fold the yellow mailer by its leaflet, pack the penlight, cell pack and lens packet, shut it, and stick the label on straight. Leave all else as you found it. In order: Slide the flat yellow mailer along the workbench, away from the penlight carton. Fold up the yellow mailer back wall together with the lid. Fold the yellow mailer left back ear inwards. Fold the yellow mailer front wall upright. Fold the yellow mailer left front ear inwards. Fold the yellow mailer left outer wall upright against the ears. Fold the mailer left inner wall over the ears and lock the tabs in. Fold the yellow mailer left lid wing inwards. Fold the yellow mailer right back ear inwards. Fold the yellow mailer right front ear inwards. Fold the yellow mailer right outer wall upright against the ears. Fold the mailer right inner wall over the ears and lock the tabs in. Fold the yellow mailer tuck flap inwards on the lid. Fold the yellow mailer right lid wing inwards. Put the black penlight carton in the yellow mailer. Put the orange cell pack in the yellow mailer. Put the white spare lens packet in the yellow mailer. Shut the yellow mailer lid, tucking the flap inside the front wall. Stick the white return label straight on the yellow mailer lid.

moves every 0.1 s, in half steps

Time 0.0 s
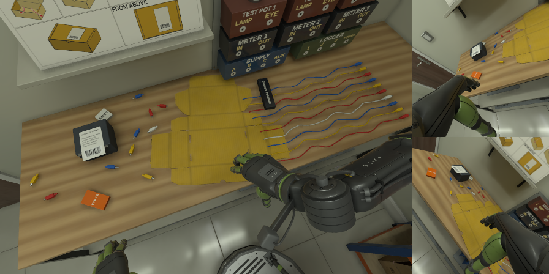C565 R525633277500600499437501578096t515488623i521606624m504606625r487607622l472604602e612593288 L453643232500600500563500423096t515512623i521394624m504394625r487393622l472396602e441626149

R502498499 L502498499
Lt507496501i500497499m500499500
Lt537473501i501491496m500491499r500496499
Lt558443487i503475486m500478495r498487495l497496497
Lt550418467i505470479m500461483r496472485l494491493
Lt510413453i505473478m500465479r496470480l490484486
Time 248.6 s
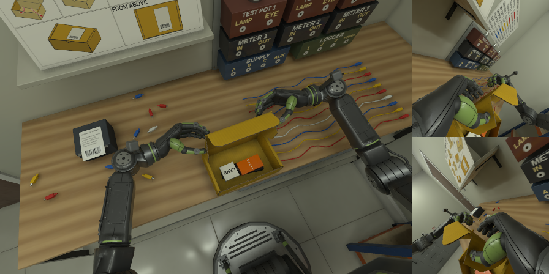C565 R544639330438518424422498563045t515517625i521576625m504576625r488577622l472579609e627648287 L495639311597518485484501401041t515482625i521426625m504426625r487425621l472423609e451630220

R498506470516500506500 L525506480516500506500t500499499
R504508468524500510500t500501499 L519508475524500510500e497510475
R509512467531500512500 L515510470531500512500e496512471
R510514469532500514500 L514512468533500511500e500518468
R511514470532500514500t499501500 L512516469533500511500
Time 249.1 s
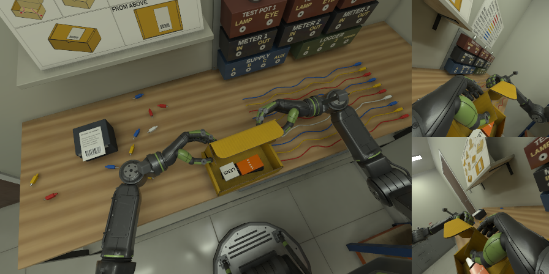C565 R545643323436529429423480560045t516517624i521576625m504576625r488577622l472579609e630654280 L499642305595529490484521403040t515481624i521425625m504426625r487425621l472423609e450633212

R510518473534500513500 L512518472534500513500i500501500
R510522473534500513500 L512520475534500513500i500502500
R509522474532498514500 L511522477533500511500i500501500r500504500l500504500
R508522477531498512500i500498500 L509524479533500511500t500494500i500503500m500502500r500506500l500506500
R507522478531500512500t499502500 L509524479532500514500t500493499i500504499
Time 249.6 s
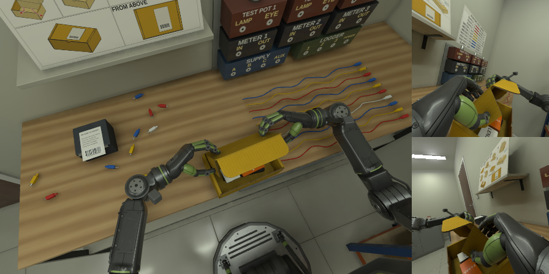C565 R547649316431542441428450548046t515516624i521578625m504576625r488577622l472579609e632659271 L501649299591542503479550416040t515480624i521424626m504426625r487428621l472426609e453640204

R508524480534500513500i500497500 L511522480532500514500m500502499
R508524480534498513500 L509522481533500511500i500505499m500503499r500502500l500502500e514518482
R508518484531498512500i499497500 L507522483530500511500t500497500
R518498497517500507500 L504516492517500507500t500499500i500503500m500501500
R529474506506502501500 L501512502t500501500i499502500
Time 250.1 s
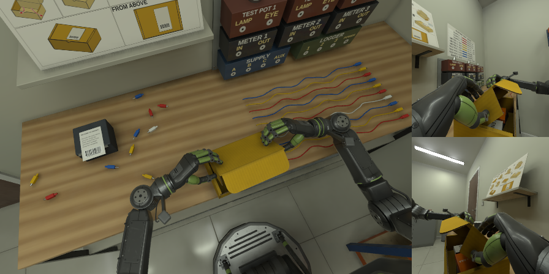C565 R550654313426549454434432532044t514517624i521575626m504576625r488577622l472579609e632662265 L503655295586549515473568432034t516477624i521426625m504428625r487431621l472430609e456645199

R531456510503508493500t501503501i500500499 L497510507i499501500
R526448506501514484500i501501500 L496508508500500500500t499502500
R522446499502520479500t501500500 L497506507t499501501i500501500r500499500
R517446493505524477500t501498499i500501500 L497506507t499501501
R513448491505524477500 L497508507
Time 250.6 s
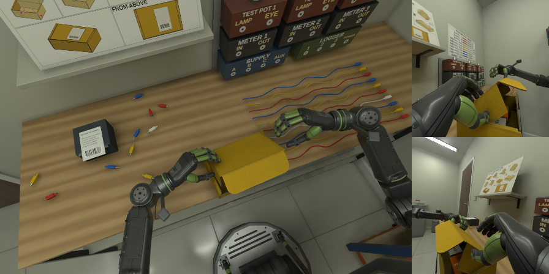C565 R557641315429562466430441540043t515519624i521576625m504576625r488577622l472579609e643658266 L501657297586549516473569432038t515479624i521426625m504427625r487431621l472430609e457646202

R509452491504524475500t500499500 L497506507i500501500
R498464487504524475500 L497506507
R485476482504526475500 L497506507
R474486477504526475500 L498506504i500501500
R469490473505524477500 L500504503
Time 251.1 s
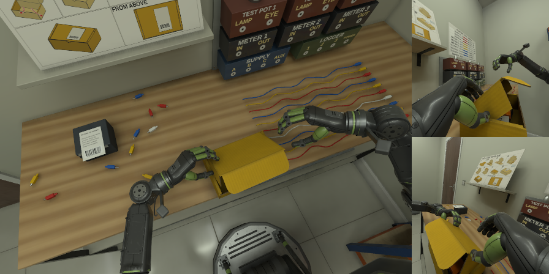C565 R555634311441579485428457555044t515518624i521576625m504576625r488577622l472579609e650652272 L500659299586549516473569432038t516479625i521425625m504427625r487430621l472430609e458646204

R466494473505524477500 L500506503t499501500
R467494474504526475500 L500506503
R468494476506526474500 L501508504
R467494477506524474500 L501508504
R467492477504524475500 L501508504
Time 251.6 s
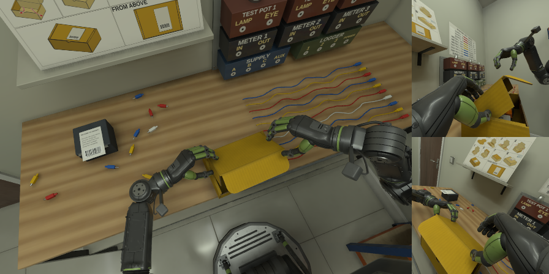C565 R546633305460592500434471570044t515518624i521576625m504576625r488577622l472579609e635650283 L500659300586549516473569432037t520478624i521425625m504427625r487430621l472430609e459646205

R465494475504526475500 L501510504
R465496475506526474500 L501510504
R465500475505524477500 L502510503
R469512473505520479500e423478520 L503512505
R471526469503514483500e455462530 L502512506
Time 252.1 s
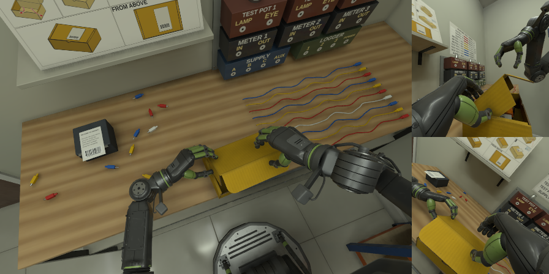C565 R537634298483598511447481582044t515518624i521576625m504576625r488577622l472579609e610644292 L499660301586548515474569432035t523476624i521425625m504427625r487430621l472430609e459647207

R472532471502512486500e480432551 L502512506
R479532478502512489500e486416556 L502514506
R490522490500508493500e491444536
hold
hold
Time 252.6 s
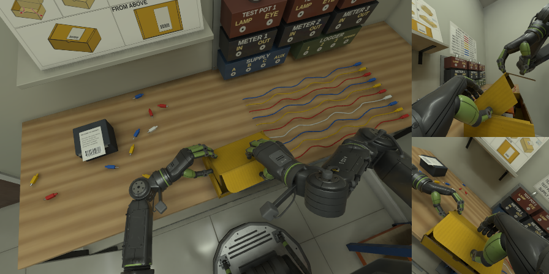C565 R532641293492599514452484586044t515518624i521576625m504576625r488577622l472579609e606630302 L499661302586548515474568432034t525475624i521425625m504427625r487430621l472430609e460647208

hold
hold
hold
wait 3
R502514506503498500500
R501528509504496502500
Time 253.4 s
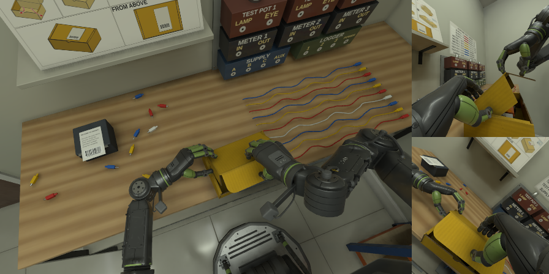C565 R532643294492599515451483586044t515517624i521576625m504576625r488577622l472579609e607631302 L499661302586548515474568432034t525475624i521425625m504427625r487430621l472430609e460647208

R499530513
R497526517
R495526521503500500500
R495528521505498504500
R499530516510500507500i500500501
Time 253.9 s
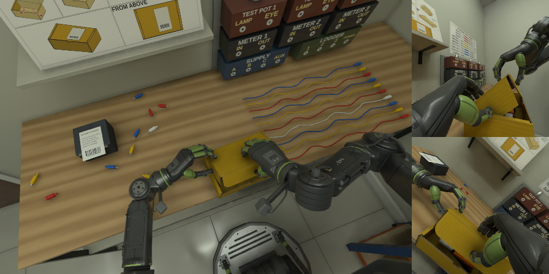C565 R530650298489598518450479584046t515515624i521576625m504576625r488577622l472579609e613633301 L499661302586549515473568432032t525474623i521426625m504427625r487430621l472430609e460647208

R503532508517500510500 L505510504501500502500
R507534495525500514500t500503500 L506508501
R508536487529500516500t501504500i501499500e527522483
R508536484530500518500t501505500e527522483 Lt490510501m500498500r500495500l500493500
R508532484527500518500 Lt489512501
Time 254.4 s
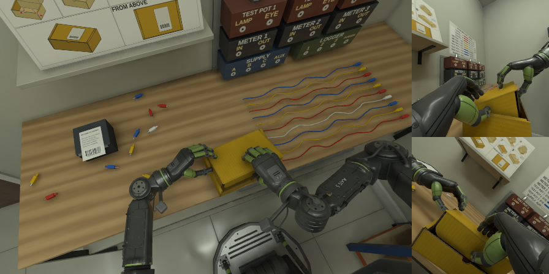C565 R531659297477588540456453576047t514515625i521578626m504577625r488577622l472579609e620639297 L499661302586549515473568432030t522472623i521426625m504427625r487428622l472426609e460647208

R505522489517498510500t501505499i500498499 Lt488514501
Rt502505499 Lt486516501
Lt485517501
Rt501506500r500495500l500495500 Lt484518501
R503500500497500500500i500497500r500496500l500497500 Lt483519500
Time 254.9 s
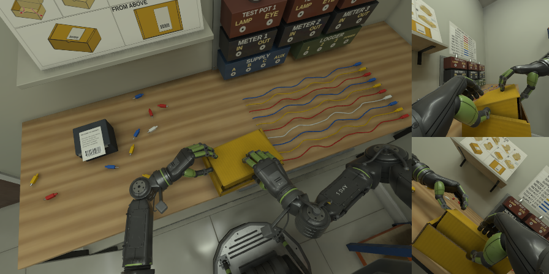C565 R532660296474586544456448574047t514517624i521578625m504578625r488575622l472576609e621641295 L499660302586549515473569432033t520474623i521426625m504426625r487425622l472423609e460647208

R509498499487496492500t500502500i500499500m500499500r500499500l500499500 Lt483520500
R517498496477492485500t500498500i500501500m500501500r500504500l500504500 Lt482521499
R518498497470492482500t499495500i500503500m500502500r500506500l500507500 Lt481522499
R513498498469494480500t499493500i500505500m500504500r500508500l500508500e503476518 Lt480523499
R506498498471496479500t500494500i500505500m500504500r500508500l500508500 Lt479524499
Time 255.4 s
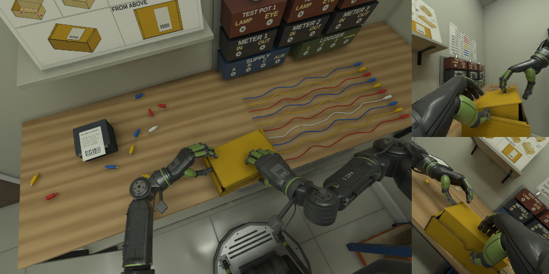C565 R535660294485596522446473580057t514512624i522583625m504584626r488581622l472584609e623637298 L500660302586548515473569432034t518475623i521426625m504426625r487425622l472423609e460647208

R502498499469498480500i499504500r500505500 Lt479525498
R500498500469500480500 Lt479525498
R498500501469500478500i499500500 Lt478526497
R498504501469500478500i500498500m500497499l500499500 Lt478526497
R498504501472502481500m501496499 L494520499t478526497
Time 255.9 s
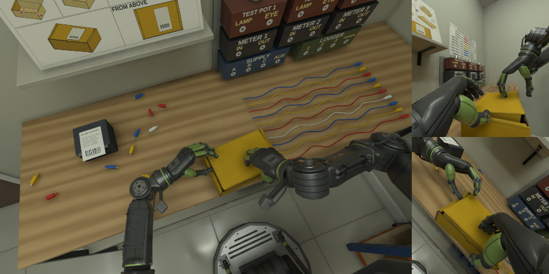C565 R536660293504600494444507582062t515510624i521586625m504586625r488585622l472587609e617633301 L500659302586548515473569432036t517478624i521426625m504426625r487425622l472423609e459646208

R500512500482500488500m501496500 L475510493t478526496
R500520497i500497500m500499500 L454498484
R500522497 L444490476
R500518497 L451470479t510490502i500499500e476478487
R504514495e504500499 L472478485t516481504
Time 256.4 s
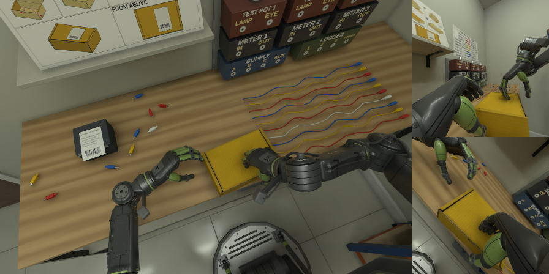C565 R535663293507599490444512582059t515510624i520583625m504584625r488585622l472586609e616634300 L488656297586549516473568432054t503495623i521426625m504426625r487425622l472423609e455643204

Lt516481503
Rm500500501
R505512497i502500501 Lt504496500
hold
Ri502501501
Rm500501500
Ri502502501 L504498499
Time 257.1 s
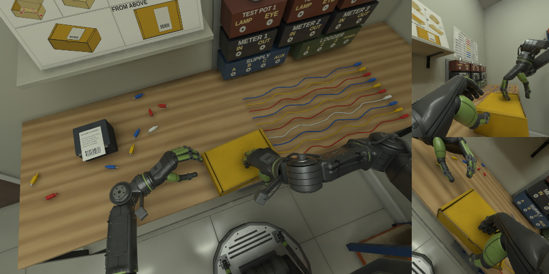C565 R536663293506599490444512582059t515510624i521583625m504584625r488585622l472586609e617634300 L488656297586549515473569432040t515481624i521425625m504426625r487425622l472423609e455642204

hold
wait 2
Li500499500m500499500
Ri501503500 Lt500507501i501491502m500495501r500505498l500502500
Lt500518501i501482502m501484502r501519487l503516497
Lt500526499i502474499m502475501r502534464l506534481
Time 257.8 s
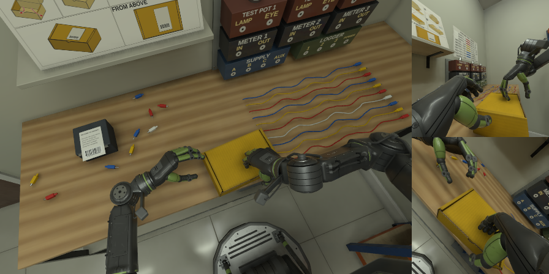C565 R536663293506599490444511582060t515510624i521583625m504584625r488585622l472586609e617634300 L488656297586549515473568432064t515493626i522411628m505415627r488440613l474434607e455642204

Ri501503500 Lt500524498m502474499r503528456l506534463
Li502487497r502513464l505520458
Ri501504500 Lr501502483l501504471
Ll500500489
Lr500499495l500499496
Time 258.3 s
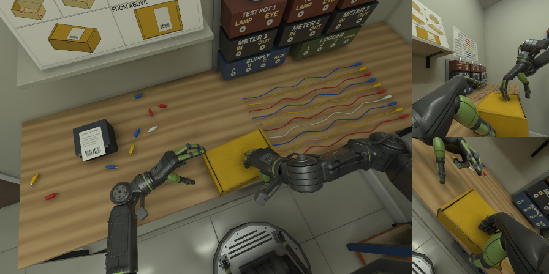C565 R536663293506599490444512582060t515510624i521584625m504585625r488585622l472586609e617634300 L488656297586549515473568432096t515512623i524394624m506394625r490461570l479461562e455642204

R504502495499500498500t500505500i500495500m500495500r500495500l500494500 L496494491494496502500t500484501i500512501m500512500l500500498
R505482497500500500500 L490486475482486503500
R510464500502498503500t500505500m500495500r500495500l500495500 L485480464473480504500t500486500i500513500m500512500
R521456509505496507500t500504500i500495500m500495500r500495500l500495500 L484478460472478502500t500489500i500511500m500512500
R534462520505494507500t500504500i500495500r500495500l500495500 L487478460473478504500t500486500i500512500m500512500
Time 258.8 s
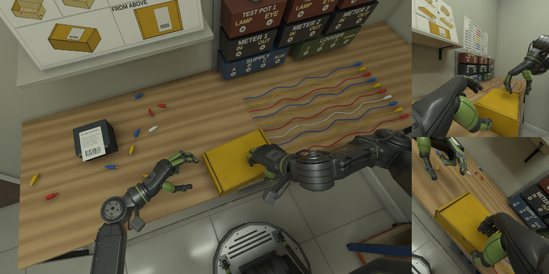C565 R538657294504600492443509581049t515515624i521578625m504578625r488579622l472579609e619632302 L484653291582554517481555418069t515494624i524410625m506409625r490460566l479461560e448636191

R541468530502492506500t500504500i500495500m500495500r500494500l500495500 L489478464472478505500t500485500i500512500m500512500
R547474535500490507500t500504500i500496500m500496500r500494500l500495500 L486478466472478505500t500488500i500512500m500512500
R552480539500490507500t500504500i500496500m500496500r500494500l500495500 L485480464472478502500t500491500i500512500m500512500
R553482541500490507500t500504500i500496500m500496500r500494500l500495500 L486480463472480502500t501499500i500502500m500502500
R553482541499490506500t500504500i500496500m500496500r500494500l500495500 L486480463473480504500t502486497i499507499m500507498r500500498l500499498
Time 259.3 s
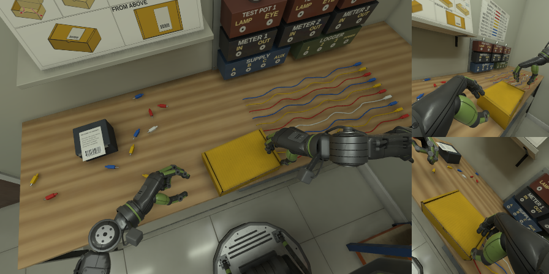C565 R552650305498600494434503575034t515521624i521570625m504571625r488568622l472570609e639626301 L480648280576563518500527404036t515477624i524427625m506426625r490460566l479461560e441617176

R553482541499490506500t500505500i500496500m500496500r500494500l500495500 L485478464473478504500t500498499i499503499m500503499r500500499l500500499
R553482541499490506500t500505500i500496500m500496500r500494500l501495500 L485478464472478502500t501485496i499510498m500510497r500500498l500500498
R555484540499490506500t500505500i500496500m500496500r500494500l501495500e573464475 L485478464473480504500t499505501i500500501m500501501r500500501l500500501
R555484540500490507500t500505500i500496500m500496500r500494499l500495500 L486480463472480505500t500493499i500503500m500503500r499500500l501500500
R542484532499492506500t500505500i500496500m500496500r500494499l500495500 L490484473478484503500t499509502i501497501m500497502r500500501l500500501
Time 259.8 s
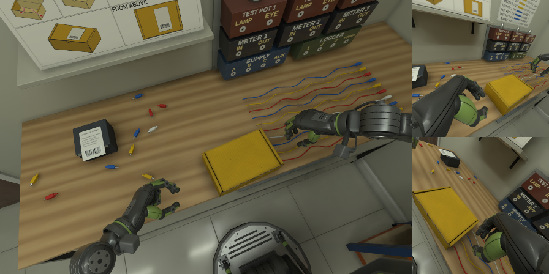C565 R566646316493600493427500569021t515529625i521564625m504565625r488559622l472562609e660617294 L475643271569570516520503402020t515468623i523434625m506433624r490460565l479461559e439594167

R520492515500496503500t500505500i500496500m500496500r500494500l500495500 L495492486r500500501
R504498502t500505500i500496500m500496500l500495500
Rt500505500i500496500m500496500r500495500l500495500 L500498500t500503501
Rt500505500i500496500m500496500l500495500 L502498499500500500500i500499500
Rt500505500i500496500m500496500
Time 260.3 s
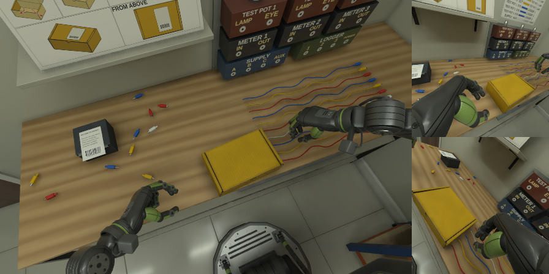C565 R567646317493599492426500568009t515535625i521559625m504559625r488552622l472555609e662616293 L474642270569571516522500402030t515476624i524431625m506431625r490460566l478461559e439592166

Rt500505500i500495500m500496500
Rt500505500i500495500m500495500
Rt500505500i500495500m500495500
R500498497i500496500m500495500
Rt500506498i500497499m500499500
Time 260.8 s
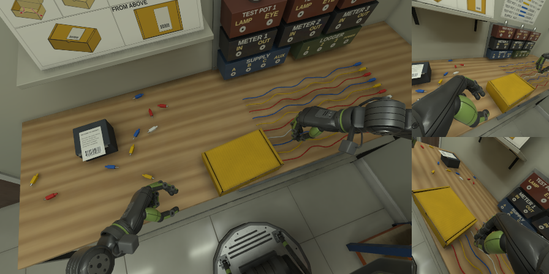C565 R567646317493599492426500568000t515541625i521553626m504552625r488551621l472553609e662616293 L475642270569571516522500402030t515476624i524431625m506431625r490460566l478461559e439592166

Rt502519493i499490496m500497498
R503500498t502522491i499488495m500496497
Rt501512495i499492497m500498498
Rt501502499i499496499m500500501
Ri499497499 L495500503501498502500
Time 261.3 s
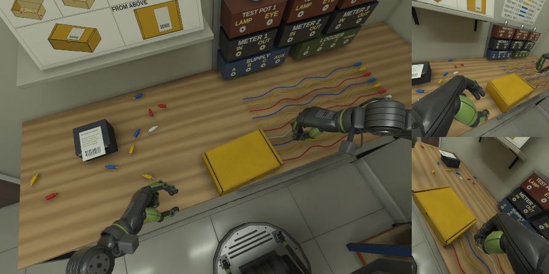C565 R567646317493599492426500568000t514544624i522553626m504552625r488551621l472553609e662616293 L474643270569571516522500402030t515476624i524431625m506431625r490460566l478461559e439592166

Rt501502499m500499500 L482504513506494505500
L464510525513488508500
Rm500500499 L442520536519480513500
L422526543522474521500
L408528546527472528500
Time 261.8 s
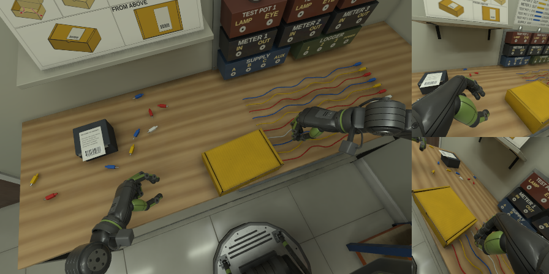C565 R567646317493599492426500568000t515543624i522553626m504552625r488551621l472553609e662616293 L458648280555575538536520409030t515476624i524431625m506431625r490460566l478461559e439596167

L396530544531470534500e496524518
L389530537531468540500e497520520
Rt500503499i500498499 L383526532531466547500
L395524521529470548500
L402520511527472549500e499528523
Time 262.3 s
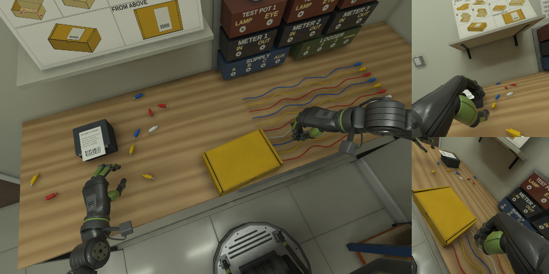C565 R567646317493599492426500568000t514543624i522553626m504552625r488551621l472553609e662616293 L427655291510572569543559432030t515476624i524431625m506431625r490460566l478461559e438604173

L416512503526476550500e498522526
R502498499 L432502501522482548500e498520526
L450498499517486542500e499518523
Ri499497499 L466494497515488536500e499516520
L478494496512492528500
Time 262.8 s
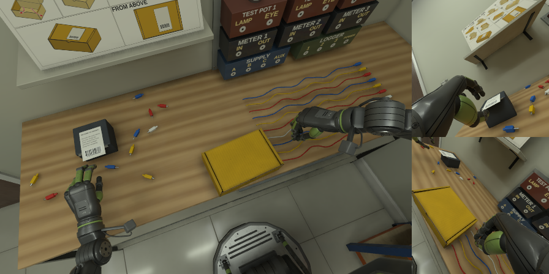C565 R567646317493599492426500568000t514543624i522553626m504552625r488551621l472553609e662616293 L410655291473554579523584450030t515476624i524431625m506431625r490460566l478461559e438609179

L489496498508496519500
L494496499505498511500
L499496498502498503500
hold
hold
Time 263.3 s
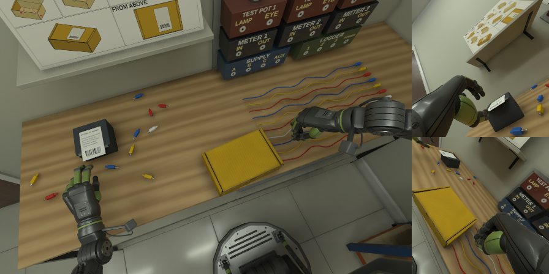C565 R567646317493599492426500568000t514543624i521553626m504552625r488551621l472553609e662616293 L408655291468550581518587454030t515476624i524431625m506431625r490460566l478461559e438611180

L490522524
L476544546
L476540549
L482524540
L489510530
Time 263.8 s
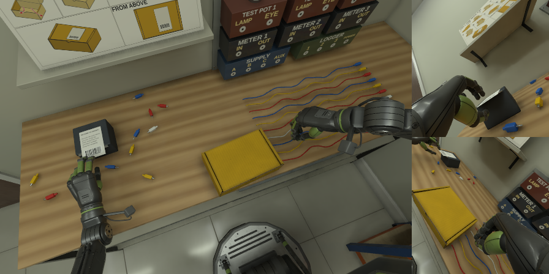C565 R566646317493599492426500568000t514543624i521553626m504552625r488551621l472553609e662616293 L402664302469550581519586453030t515476624i524431625m506431625r490460566l478461559e440620191

L493502522
L494496519
L494498519
L493498517498500501500
L496496518
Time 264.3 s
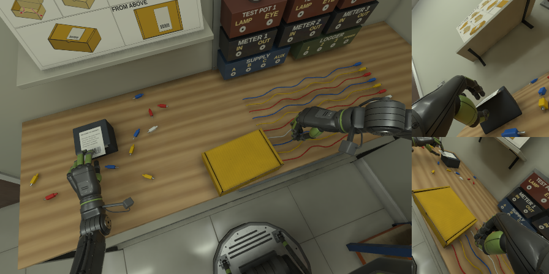C565 R567646317493599492426500568000t514543624i521553626m504552625r488551621l472553609e662616293 L400664307468550580518586453030t515476624i524431625m506431625r490460566l478461559e441623197

L498496511
hold
hold
hold
Lt500494500i500505500m500505500
hold
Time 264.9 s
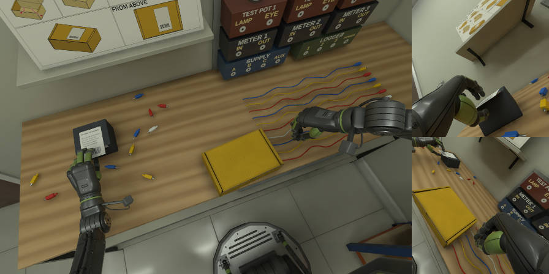C565 R567646317493599492426500568000t514543624i521553626m504552625r488551621l472553609e662616293 L400664308468550580518586453025t515473625i524433625m506433625r490460566l478461559e442623199

Li500505500m500505500
Lt500495500i500505500m500505500
Lt500496500i500505500m500505500
Lt500495500i500505500m500505500
Lt500495500i500505500m500505500
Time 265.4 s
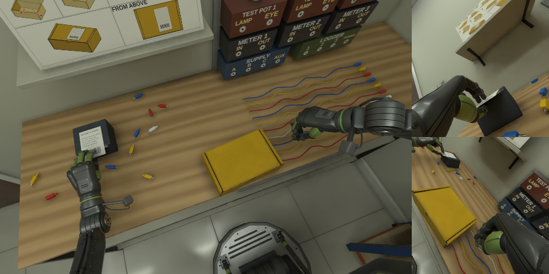C565 R567646317493599492426500568000t514543624i521553626m504552625r488551621l472553609e662616293 L400664308468550580518586453010t515466625i524441625m506441625r490460566l478461559e442623199

Lt500495500i500505500m500505500
Lt500495500i500505500m500505500
Lt500495500i500505500m500505500
Lt500495500i500505500m500503500
Lt501486494i498507497m500507496r500500499l501500499
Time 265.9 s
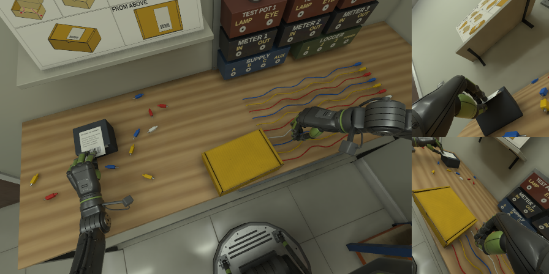C565 R567646317493599492426500568000t514543624i521553626m504552625r488551621l472553609e662616293 L400664308468550580518586453001t515462626i525446626m506446626r490460566l478461559e442623199

L502498499t503472486i496512494m499513492r500500497l501500497
Lt505463478i495518490m498518488e499494506
Lt505467481m498519488r500500497
Lt505469482r500500497l501500498
Li497519490l501499498
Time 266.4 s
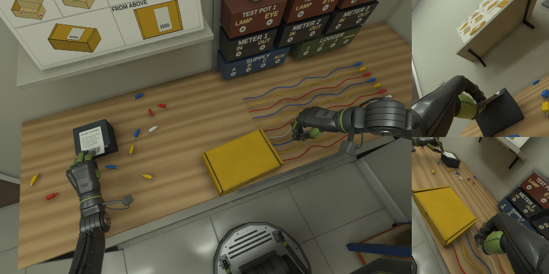C565 R567646317493599492426500568000t514543624i521553626m504552625r488551621l472553609e662616293 L400663309468549581518587454000t514457623i522446625m506446625r490460562l479461556e442622200

Lr500500497l500500498
Lr500500497l500500498
hold
Li496519491r500499497l500499498
hold
